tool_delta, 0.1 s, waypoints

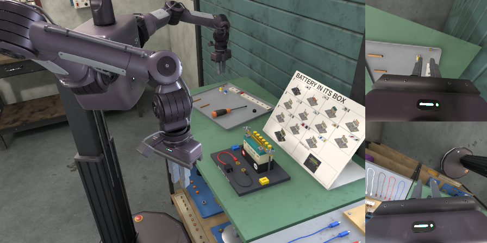R -48 518 570, 0 100 0, -77 0 63, 21. L 163 708 1661, 0 100 0, 85 0 53, 19. Base. Camera 814, -4 52 85, 100 8 0

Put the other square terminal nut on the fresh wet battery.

R501498501501500501500 L498500499500500500500 B494520484
